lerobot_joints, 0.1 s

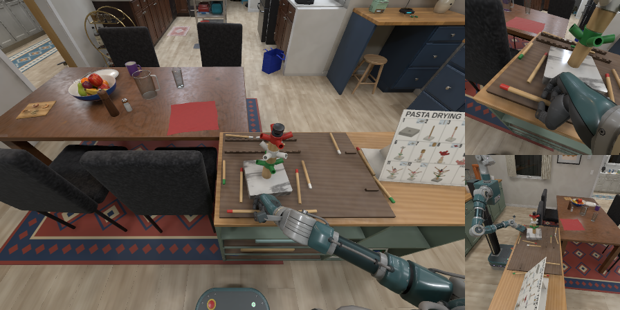R joints 9 55 -54 123 9 -43 81, 396 -84 14, 3 44 -90, 100 -1 3, 1, tips 18 34 106, 19 56 108, 6 45 63, -10 43 56, -22 42 51. Torso joints 751. Base. Head 0 50. Camera 128 -4 668, 64 0 -77, 0 -100 0
{"j1.pos": 9.4, "j2.pos": 55.3, "j3.pos": -53.6, "j4.pos": 122.6, "j5.pos": 8.6, "j6.pos": -42.8, "j7.pos": 81.1, "grip.pos": 1, "thumb_x.pos": 17.9, "thumb_y.pos": 34.2, "thumb_z.pos": 106.3, "index_x.pos": 18.7, "index_y.pos": 55.9, "index_z.pos": 108.1, "middle_x.pos": 6.4, "middle_y.pos": 45.3, "middle_z.pos": 62.6, "ring_x.pos": -10.1, "ring_y.pos": 42.7, "ring_z.pos": 56.0, "little_x.pos": -22.3, "little_y.pos": 41.7, "little_z.pos": 51.2, "t1.pos": 750.8, "forward.pos": 0.0, "left.pos": 0.0, "turn_left.pos": 0.0, "pan.pos": 0.0, "tilt.pos": 50.0}

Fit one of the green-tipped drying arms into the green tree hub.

{"j1.pos": 9.4, "j2.pos": 55.2, "j3.pos": -53.7, "j4.pos": 122.2, "j5.pos": 8.6, "j6.pos": -42.5, "j7.pos": 81.0, "grip.pos": 0, "thumb_x.pos": 17.7, "thumb_y.pos": 38.3, "thumb_z.pos": 104.3, "index_x.pos": 18.8, "index_y.pos": 52.9, "index_z.pos": 105.7, "middle_x.pos": 6.4, "middle_y.pos": 44.3, "middle_z.pos": 64.1, "ring_x.pos": -10.2, "ring_y.pos": 42.7, "ring_z.pos": 57.0, "little_x.pos": -21.6, "little_y.pos": 41.8, "little_z.pos": 51.9, "t1.pos": 750.9, "forward.pos": -0.3, "left.pos": -0.1, "turn_left.pos": 0.0, "pan.pos": -0.2, "tilt.pos": 50.0}
